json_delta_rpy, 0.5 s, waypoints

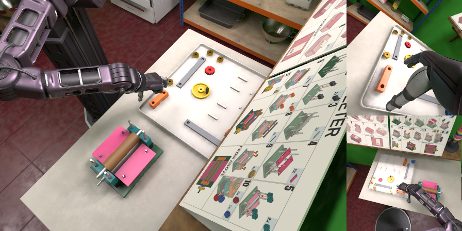R 326 -303 115, -2 2 -100, 72 70 0, 81, tips 13 -10 103, 20 89 104, 6 89 105, -8 34 56, -18 33 50. Base. Camera 489 -757 802, -10 47 -88, 99 13 -4

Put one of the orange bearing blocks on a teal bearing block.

{"arm": {"position": {"x": 8.9, "y": 30.3, "z": -35.8}, "rotation": {"roll": -1.0, "pitch": -1.3, "yaw": 10.4}, "thumb": {"thumb_x": 0.1, "thumb_y": -0.3, "thumb_z": 0.5}, "index": {"index_x": -0.1, "index_y": 0.1, "index_z": 0.0}, "middle": {"middle_x": 0.0, "middle_y": 0.2, "middle_z": 0.0}, "little": {"little_x": -0.6, "little_y": 0.0, "little_z": -0.8}}, "base": {"forward": 0.0, "left": 0.1, "turn_left": 0.0}}
